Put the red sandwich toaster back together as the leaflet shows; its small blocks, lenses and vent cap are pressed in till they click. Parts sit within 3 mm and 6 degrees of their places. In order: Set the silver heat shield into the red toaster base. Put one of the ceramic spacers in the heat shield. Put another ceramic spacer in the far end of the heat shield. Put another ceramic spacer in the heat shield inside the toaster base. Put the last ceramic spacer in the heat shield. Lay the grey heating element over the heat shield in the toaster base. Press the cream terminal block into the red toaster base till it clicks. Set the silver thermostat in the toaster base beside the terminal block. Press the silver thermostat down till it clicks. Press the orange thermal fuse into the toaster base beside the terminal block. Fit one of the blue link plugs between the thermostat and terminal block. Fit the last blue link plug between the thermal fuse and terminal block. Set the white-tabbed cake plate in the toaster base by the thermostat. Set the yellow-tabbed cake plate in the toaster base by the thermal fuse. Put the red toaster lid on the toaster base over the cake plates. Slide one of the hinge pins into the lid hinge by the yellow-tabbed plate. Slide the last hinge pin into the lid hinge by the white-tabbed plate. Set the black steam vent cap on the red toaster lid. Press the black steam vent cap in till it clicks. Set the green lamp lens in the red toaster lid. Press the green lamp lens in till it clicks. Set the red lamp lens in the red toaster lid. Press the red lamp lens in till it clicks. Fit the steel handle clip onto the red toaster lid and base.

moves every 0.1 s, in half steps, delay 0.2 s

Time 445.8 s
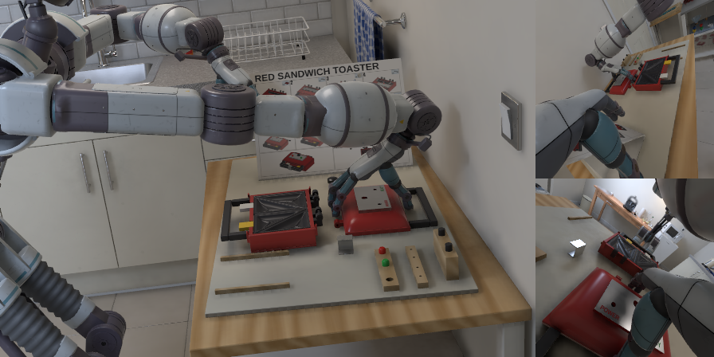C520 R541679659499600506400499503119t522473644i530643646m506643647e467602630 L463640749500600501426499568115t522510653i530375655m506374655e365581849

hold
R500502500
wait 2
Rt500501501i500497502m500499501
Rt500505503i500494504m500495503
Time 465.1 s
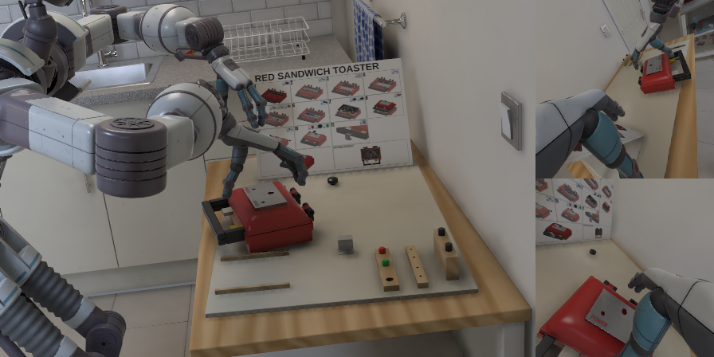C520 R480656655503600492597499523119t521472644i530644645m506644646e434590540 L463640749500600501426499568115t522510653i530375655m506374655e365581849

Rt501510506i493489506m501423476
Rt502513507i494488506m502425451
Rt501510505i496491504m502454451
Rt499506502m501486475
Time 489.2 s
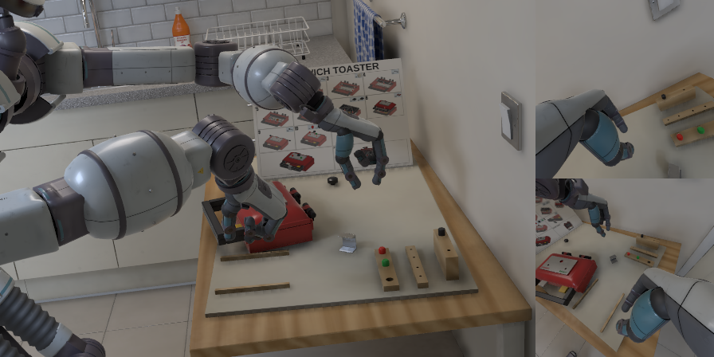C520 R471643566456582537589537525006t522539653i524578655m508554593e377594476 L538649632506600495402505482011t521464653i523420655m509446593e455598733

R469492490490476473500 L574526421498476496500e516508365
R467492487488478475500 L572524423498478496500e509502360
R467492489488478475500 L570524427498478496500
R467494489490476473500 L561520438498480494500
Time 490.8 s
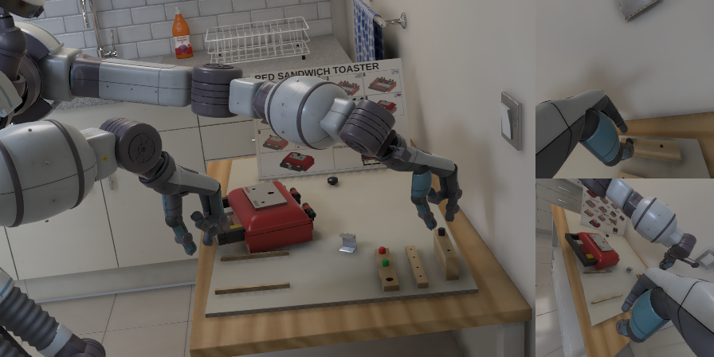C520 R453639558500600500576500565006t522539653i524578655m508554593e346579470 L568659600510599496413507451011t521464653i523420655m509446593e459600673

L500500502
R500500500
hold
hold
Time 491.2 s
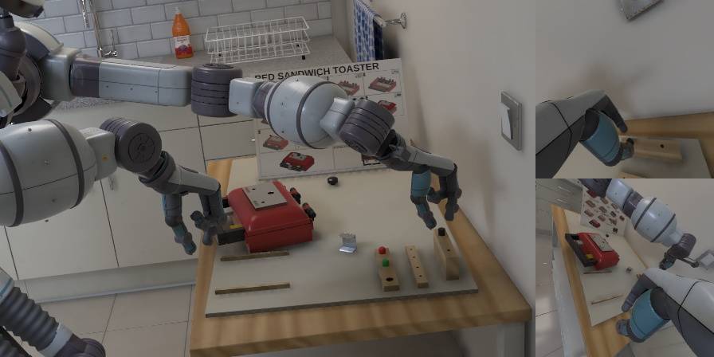C520 R453639558500600500576500565006t522539653i524578655m508554593e346579470 L568659601510599496413507451011t521464653i523420655m509446593e459600673

L500502500
L502512500
L504524502
L504528502
L502524500
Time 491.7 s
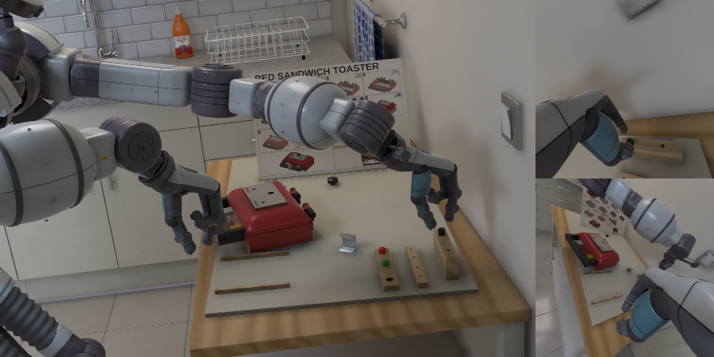C520 R453639558500600500576500565006t522539653i524578655m508554593e346579470 L568660601510599496413507451011t521464653i523420655m509446593e458600673

hold
L498504500
hold
hold
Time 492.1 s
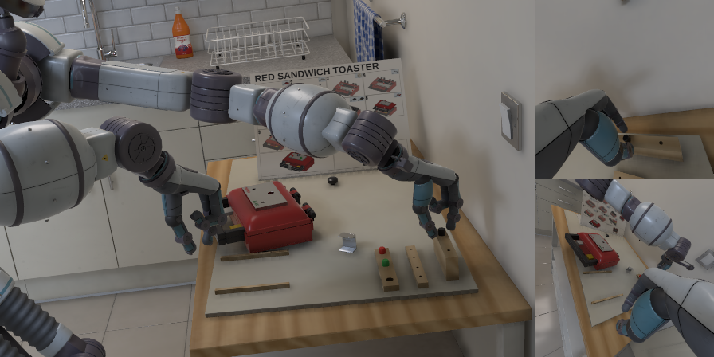C520 R453639558500600500576500565006t522539653i524578655m508554593e346579470 L569665601510599496413507451011t521464653i523420655m509446593e458602672

hold
hold
L502500498
hold
hold
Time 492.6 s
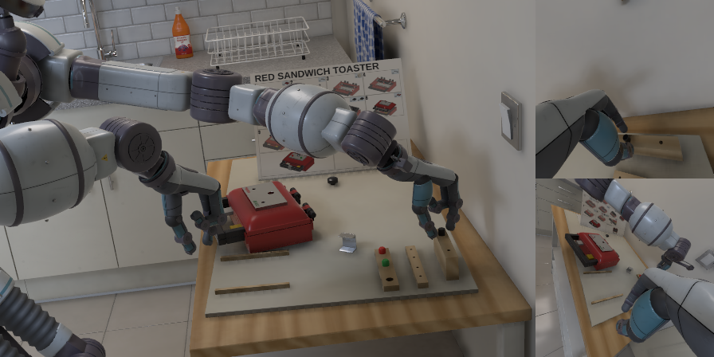C520 R453639558500600500576500565006t522539653i524578655m508554593e346579470 L569665601510599496413507451011t521464653i523420655m509446593e458603672

hold
L498500500
L498502502
hold
hold
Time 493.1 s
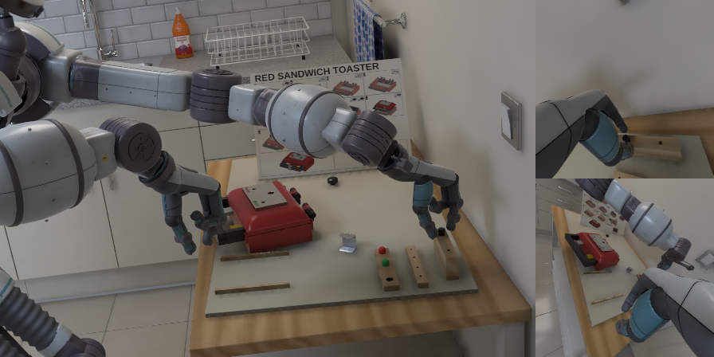C520 R453639558500600500576500565006t522539653i524578655m508554593e346579470 L569665601510599496413507451011t521464653i523420655m509446593e458602672

hold
Lt500497500i500504500
Lt500495500i500505500
Li501505500
Lt500496500i501505500
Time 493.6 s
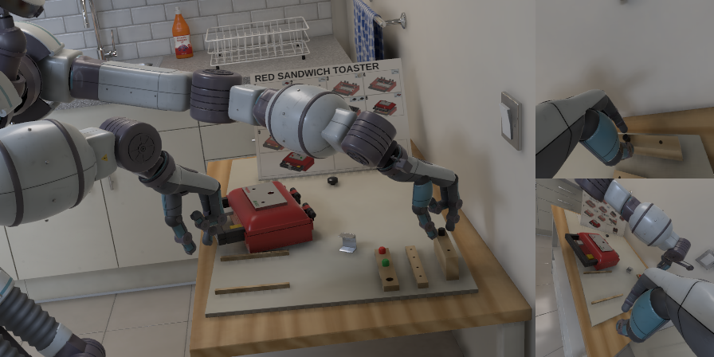C520 R453639558500600500576500565006t522539653i524578655m508554593e346579470 L568665601510599496413507451009t522463653i523421655m509446593e458603672

Lt500496500i501505500
Li500505500
Lt500499499i500503499
Lt500493498i501508497m500500497
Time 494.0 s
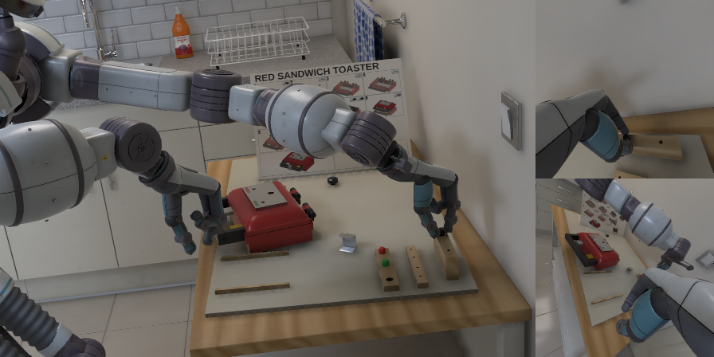C520 R453639558500600500576500565006t522539653i524578655m508554593e346579470 L568665601510599496413507451002t522458653i524427655m509446593e458603672

L500500500t501486496i502514495m500501496
Lt501484495i502515495
L500492500t502484495i503515495m500500496
L500480500m500500496
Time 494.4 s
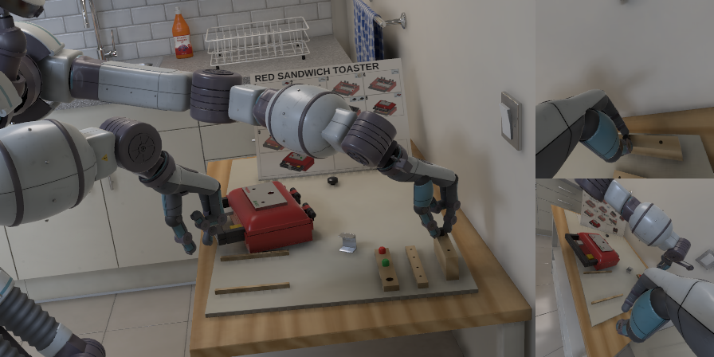C520 R453639558500600500576500565006t522539653i524578655m508554593e346579470 L568665601510599496413507451000t521457653i524429655m509446590e458603672

L500470500i503516494m500500496
L498468500m500500496
L498468500e506478506
L500470500m500500496
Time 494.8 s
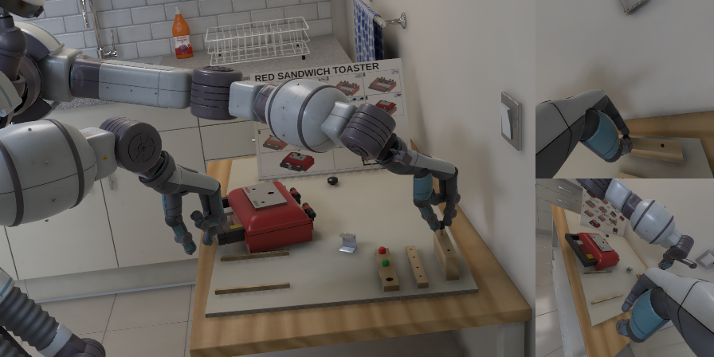C520 R453639558500600500576500565006t522539653i524578655m508554593e346579470 L568660601510599496413507451000t521457653i525429655m509446585e458601673

L502468500
L500470500i502515495m500499497
L498468502
L496470504
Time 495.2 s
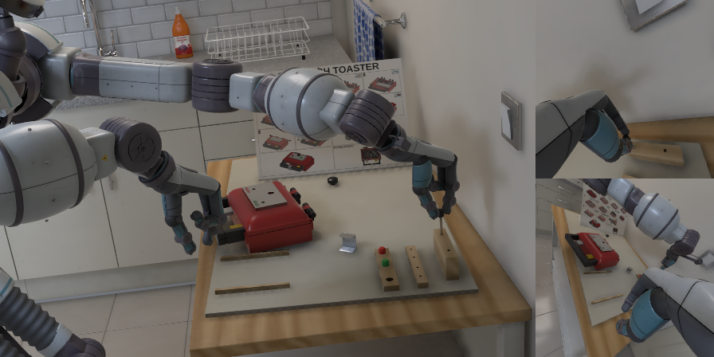C520 R453639558500600500576500565006t522539653i524578655m508554593e346579470 L568654601510599496413507451000t521457653i525429655m509446581e459597674

L493474512496498500500m500499499
L487480519492496503500
L477492534484492505500
L464502551475488506500e506520603
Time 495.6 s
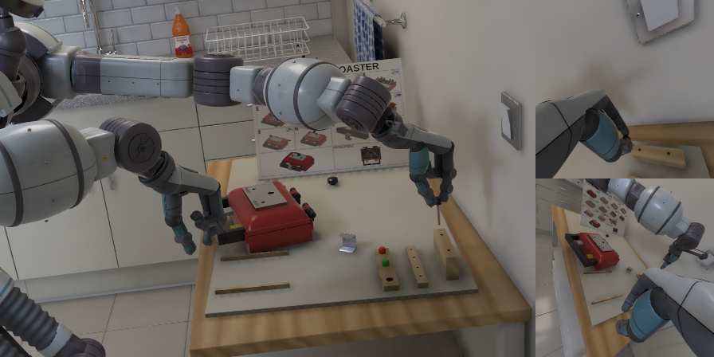C520 R453639558500600500576500565006t522539653i524578655m508554593e346579470 L567648602510599494414506450000t521457653i525429655m509444579e460595677

L453510569471486510500
L446508576467484512500
L444512578467484512500
L444514576467484510500e472546624
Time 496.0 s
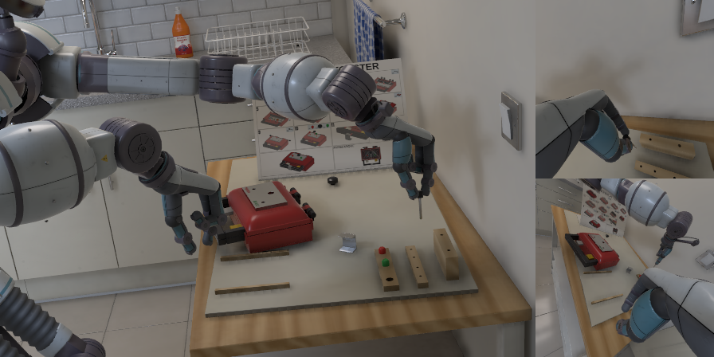C520 R453639558500600500576500565006t522539653i524578655m508554593e346579470 L558648613507597478419493442000t521457653i525429655m509444579e461599697

L442514574467484512500e465546618
L444514576467484512500e459548613
L444516578467484512500e451550611
L442516576465484511500e444550606
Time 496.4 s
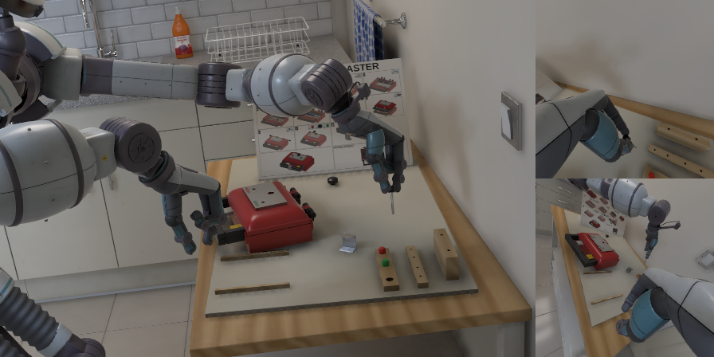C520 R453639558500600500576500565006t522539653i524578655m508554593e346578470 L546650628506589455427473437000t521457653i525429655m509444579e455609724

L442512574465484511500e436548601
L442516576467484512500e432546597
L442516576467484512500e426542597
L442518574465484509500e419538594
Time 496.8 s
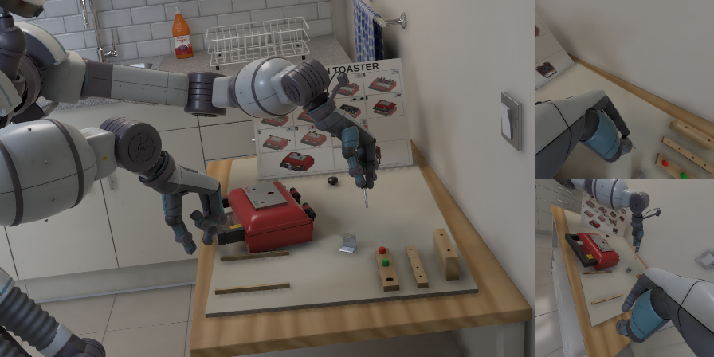C520 R453639558500600500576500565006t522539653i524578655m508554593e346578470 L534652644507576436438453438000t521456652i525430655m509444579e444620747

L442516574465484509500e413532592
L442516574465484511500t504485496
L442516574467484512500
L442516574467486510500
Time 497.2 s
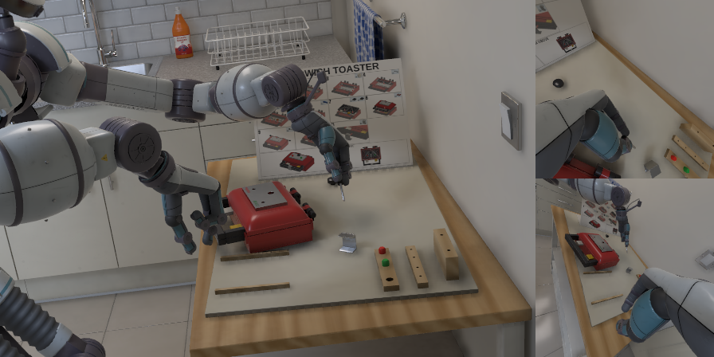C520 R453639558500600500576500565006t522539653i524578655m508554593e346578470 L521655659512559420449435444000t521456652i525430655m509444579e426628767

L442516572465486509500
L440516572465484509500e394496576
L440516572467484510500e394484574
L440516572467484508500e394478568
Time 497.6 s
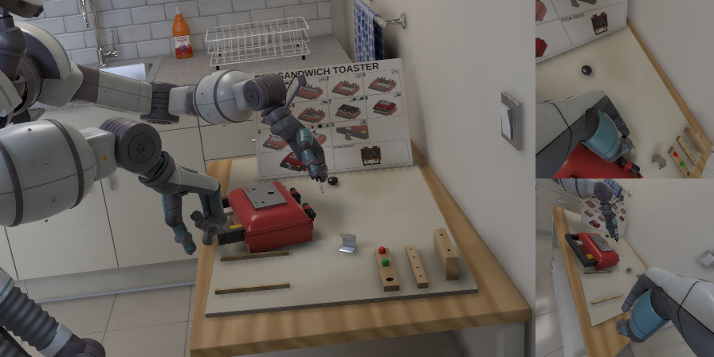C520 R453639558500600500576500565006t522539653i524578655m508554593e346578470 L509657674519539410460419457000t522456653i525429655m509444579e405632784

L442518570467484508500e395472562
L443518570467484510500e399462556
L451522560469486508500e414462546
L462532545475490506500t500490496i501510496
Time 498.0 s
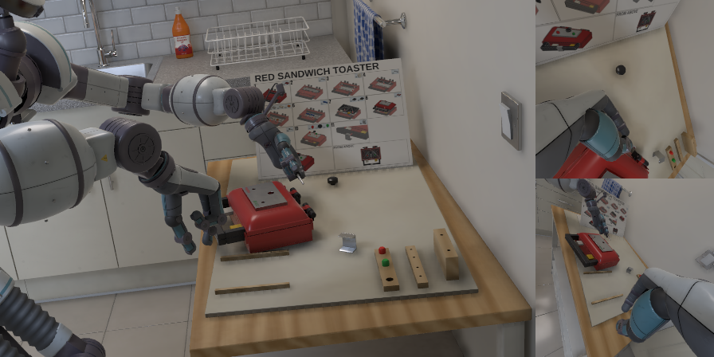C520 R453639558500600500576500565006t522539653i524578655m508554593e346579470 L497659689529518406469409473000t522454652i525431654m509444579e383627799

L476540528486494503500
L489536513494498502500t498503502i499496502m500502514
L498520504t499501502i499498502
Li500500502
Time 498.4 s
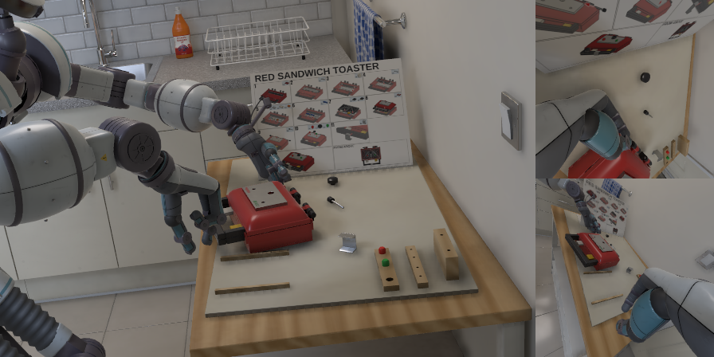C520 R453639558500600500576500565006t522539653i524578655m508554593e346579470 L490666697536505407474404485000t522450651i525435653m509444579e368622805

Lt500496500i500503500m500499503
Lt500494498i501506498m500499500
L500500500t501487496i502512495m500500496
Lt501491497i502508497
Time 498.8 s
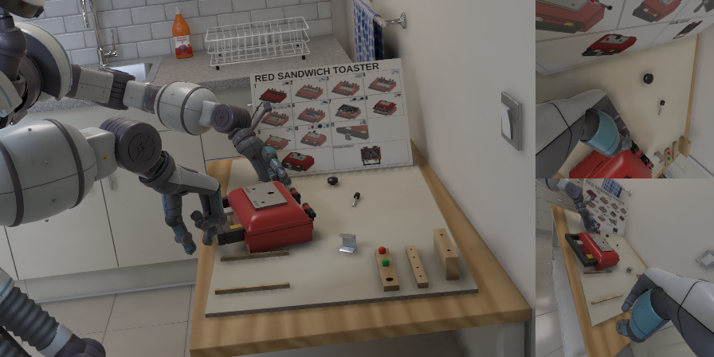C520 R453639558500600500576500565006t522539653i524578655m508554593e346579470 L490667697535504407474404486000t521451653i525434655m509446593e368622805

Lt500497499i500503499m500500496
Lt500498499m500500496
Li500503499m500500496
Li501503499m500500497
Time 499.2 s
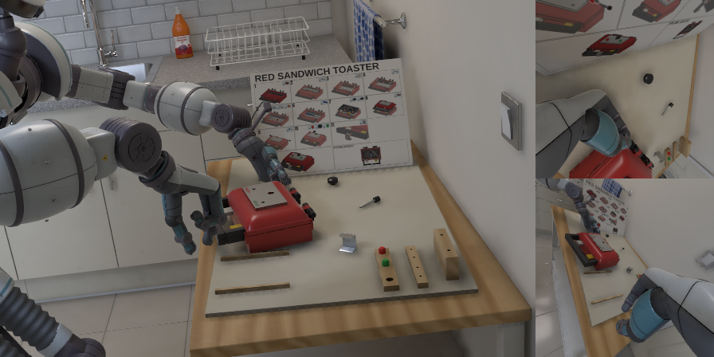C520 R453639558500600500576500565006t522539653i524578655m508554593e346579470 L490667698535505407474404486000t521450653i525434655m509446588e368622805

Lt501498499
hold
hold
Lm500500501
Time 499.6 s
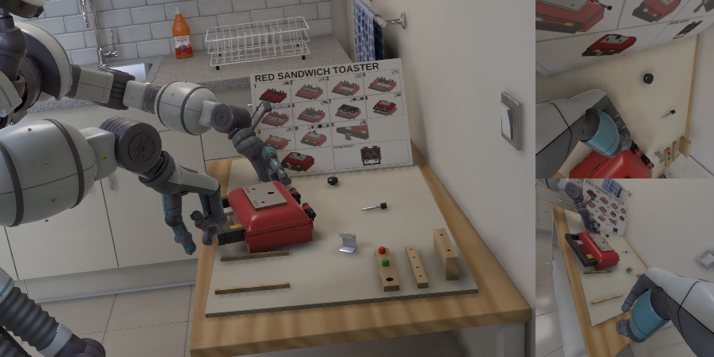C520 R453639558500600500576500565006t522539653i524578655m508554593e346579470 L490667698535505407474404486000t521451653i525434655m509446585e368622805

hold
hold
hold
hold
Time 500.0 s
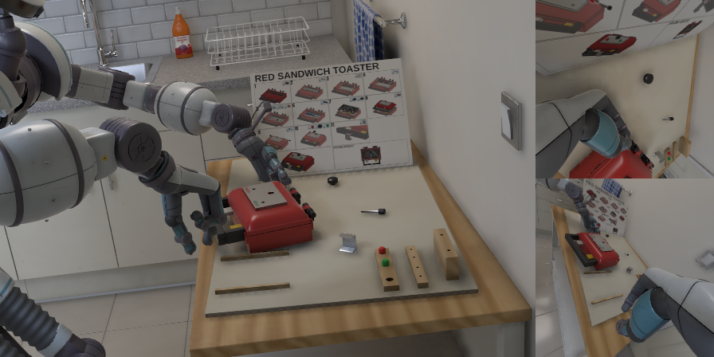C520 R453639558500600500576500565006t522539653i524578655m508554593e346579470 L490667698535505407474404486000t521451653i525434655m509446585e368622805

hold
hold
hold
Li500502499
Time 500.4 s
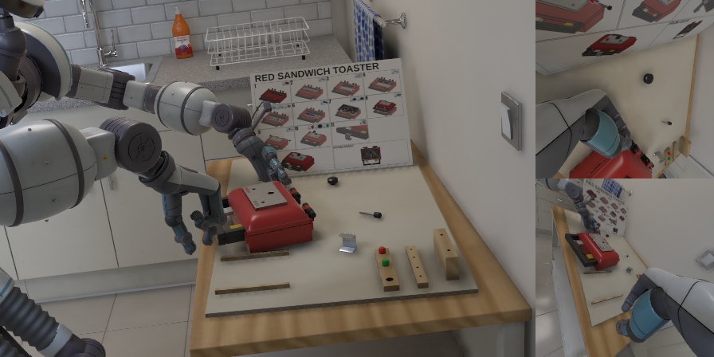C520 R453639558500600500576500565006t522539653i524578655m508554593e346579470 L490667698535505407474404486000t521451653i525434655m509446585e368622805

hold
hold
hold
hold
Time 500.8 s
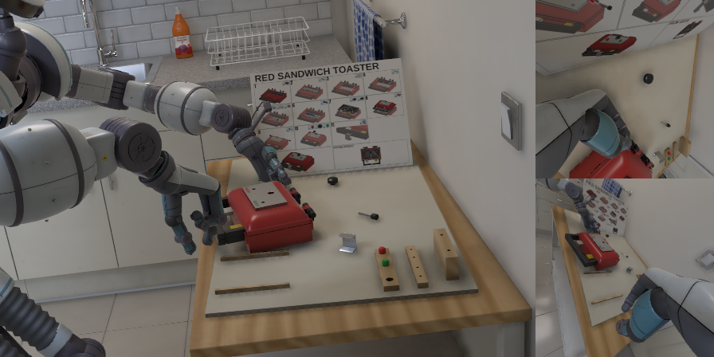C520 R453639558500600500576500565006t522539653i524578655m508554593e346579470 L490667697535505407474404486000t521451652i525434655m509446585e368622805

L502480498
L505460492t500501500i500499500m500500501
L509454487t500508500i499492501m500500504
L511462483500502498500t500514501i499486501m500500507
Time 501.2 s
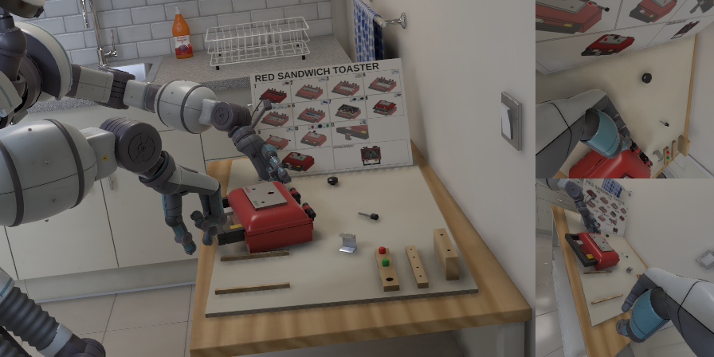C520 R453639558500600500576500565006t522539653i524578655m508554593e346579470 L490664697535504407474404486000t521451652i525434655m509446586e368622805

L513474483507510492500i498487500
L513484485513516487500
L515488483517520485500t500503500
L517488481521524484500
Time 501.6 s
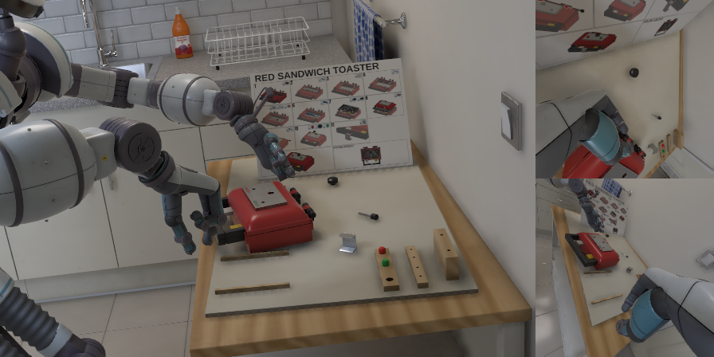C520 R453639558500600500576500565006t522539653i524578655m508554593e346579470 L492657694531507405470406484010t521463653i524421655m509446592e371622805

L520490477523526482500
L520494473521526482500
L520494471521524482500
L520494471523524482500
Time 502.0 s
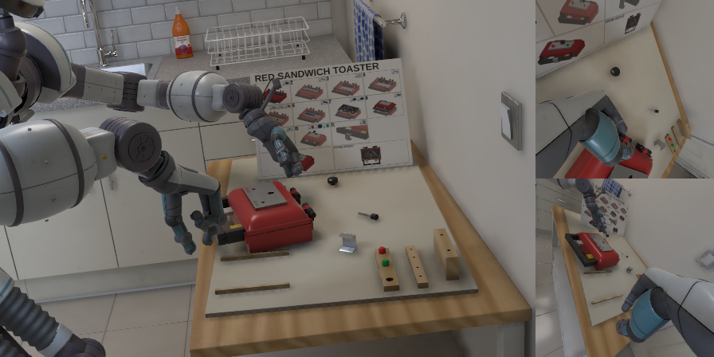C520 R453639558500600500576500565006t522539653i524578655m508554593e346579470 L495656689515519403455414476012t521465653i523419655m509446593e379625801

L520494471523524482500
L520494471521524484500t500499500
L520494471521524484500
L520494471521526482500
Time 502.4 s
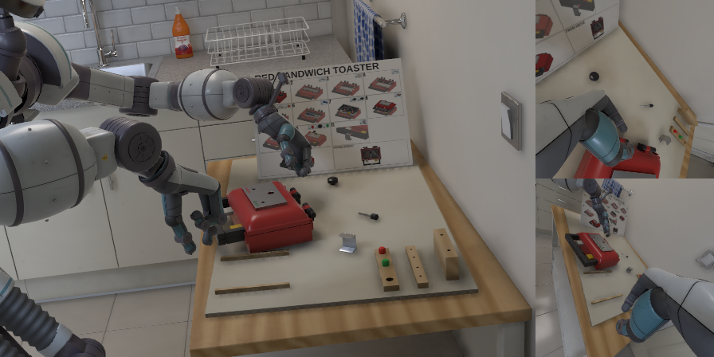C520 R453639558500600500576500565006t522539653i524578655m508554593e346579470 L499655683501534406439425473012t521465653i523419655m509446593e388628796

L520494471521526482500
L518494469521524482500
L518494469523524482500e546492475
L518494469523524482500
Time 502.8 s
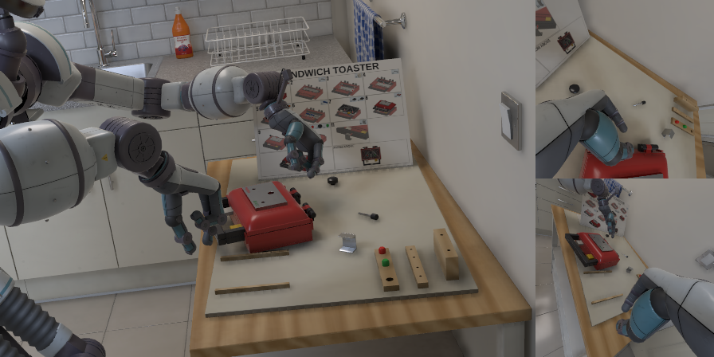C520 R453639558500600500576500565006t522539653i524578655m508554593e346579470 L503654677489549413425438475011t521464653i523419655m509446593e398629790

L520492469521524482500
L518494469521526482500
L518496471523526482500
L518496471521524482500
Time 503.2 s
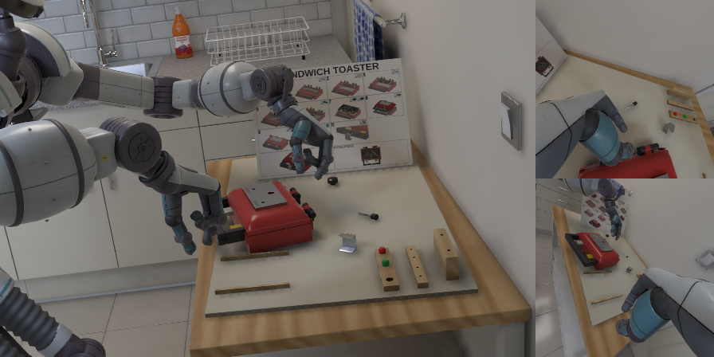C520 R453639558500600500576500565006t522539653i524578655m508554593e346579470 L507654671481564426414453481011t521464653i523419655m509446593e408628784

L516496471521524482500
L516496471521524482500
L516498473521524482500
L518498475521524482500
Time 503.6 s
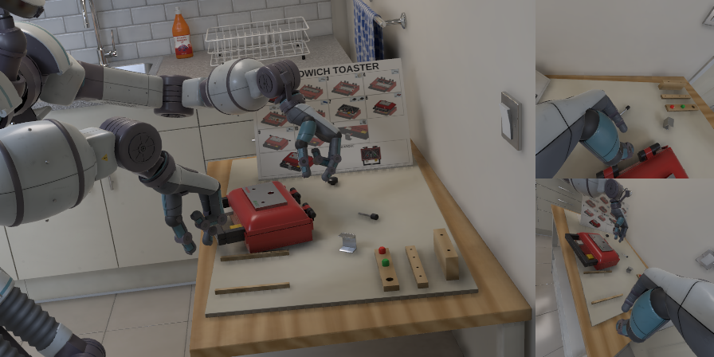C520 R453639558500600500576500565006t522539653i524578655m508554593e346579470 L510654666478578442406468492011t521464653i523419655m509446593e417626778

L518500475523524482500
L516500475523526482500
L516502477521526482500e530480478
L516502479521524482500
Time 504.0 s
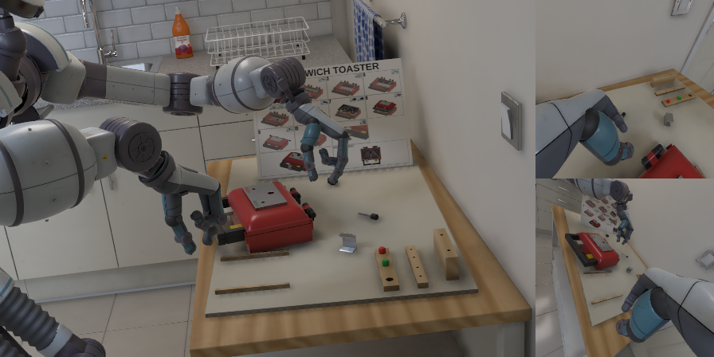C520 R453639558500600500576500565006t522539653i524578655m508554593e346579470 L514654661480589460402481506011t521464653i523419655m509446593e424624772

L516502479521524482500
L516504479521524482500
L515506483521524482500
L515506483521526484500
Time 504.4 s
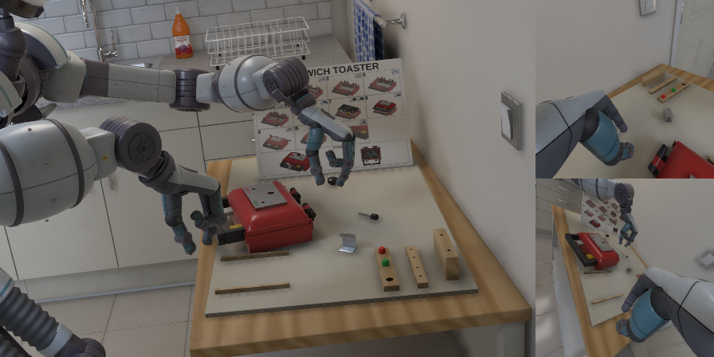C520 R453639558500600500576500565006t522539653i524578655m508554593e346579470 L518655657487597478403492522011t521464653i523419655m509446593e430621767

L515506483521526484500
L515508487519526481500
L511508489513530483500
L511506493505532484500
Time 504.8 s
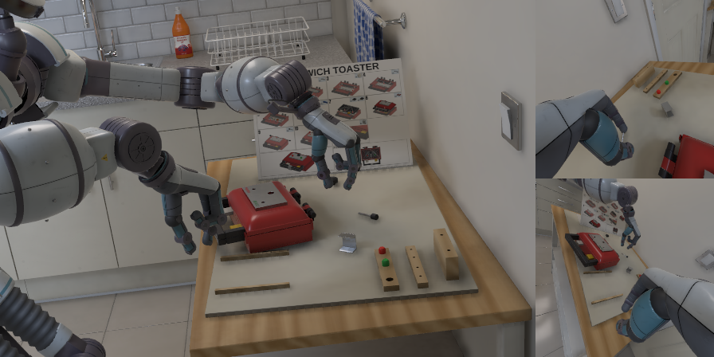C520 R453639558500600500576500565006t522539653i524578655m508554593e346579470 L522657655497600496408499540011t521464653i523419655m509446593e435618762

L508506497501534486500
L508506499501536488500e493494514
L508506497501536488500e495492512
L510506497501536488500
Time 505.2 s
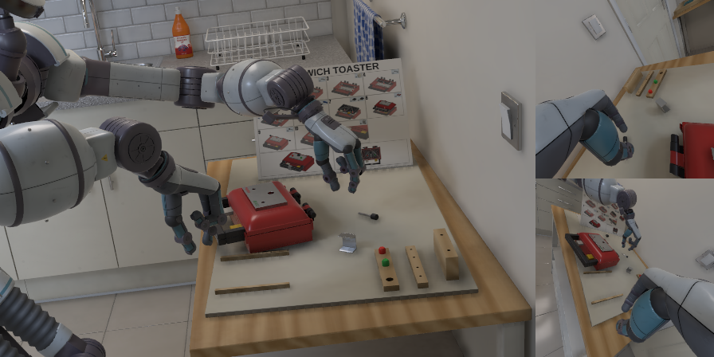C520 R453639558500600500576500565006t522539653i524578655m508554593e346579470 L524658653508600500421506561011t521464653i523419655m509446593e435618762

L510508497501536488500
L510508499499534488500
L508510501499534488500
L510508501501536488500
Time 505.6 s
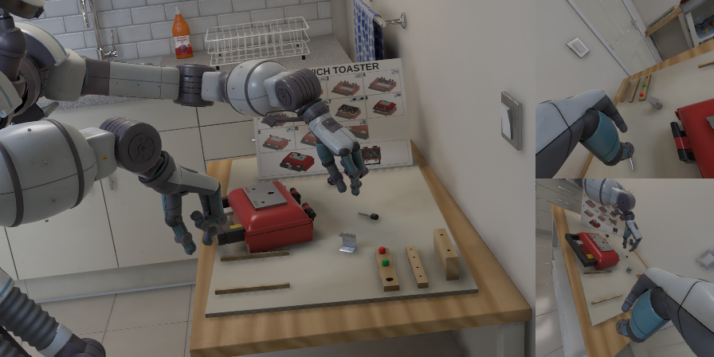C520 R453639558500600500576500565006t522539653i524578655m508554593e346579470 L527659652517599498442511580011t521464653i523419655m509446593e434617764

L510506499501536488500
L510508499501536488500
L510510501501536486500
L512510503501536486500
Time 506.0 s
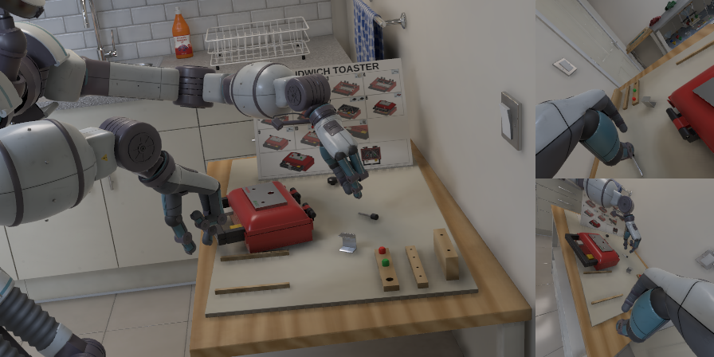C520 R453639558500600500576500565006t522539653i524578655m508554593e346579470 L529661652524597493466515593011t521464653i523419655m509446593e434618764

L510510503503534488500e507506486
L510510501503534488500e509506483
L512510501503536488500e508510481
L512512503501536488500e510512477
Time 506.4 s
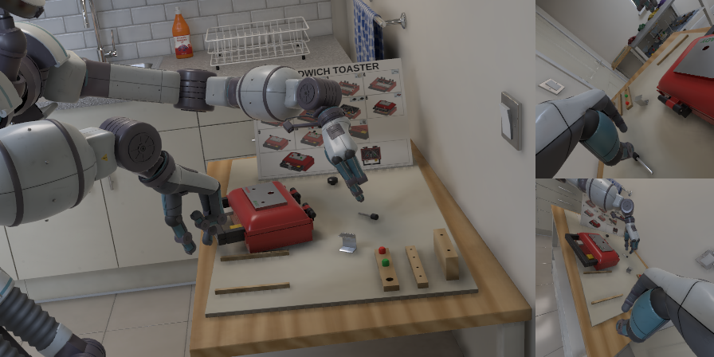C520 R453639558500600500576500565006t522539653i524578655m508554593e346579470 L532663652531594487493516598011t521464653i523419655m509446593e434620762

L512512503501536488500
L512510503503536486500
L512512505503536486500
L512510505503536488500
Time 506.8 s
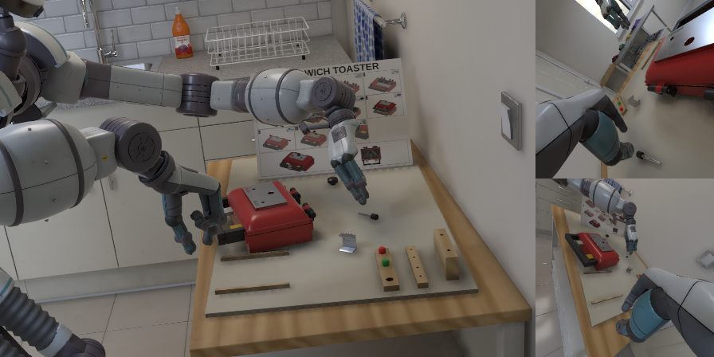C520 R453639558500600500576500565006t522539653i524578655m508554593e346579470 L534665652535591478521515597011t521464653i523419655m509446593e436622757

L512512505503534488500
L514512505503534488500
L514512505503536488500
L514512505503536488500e521488467
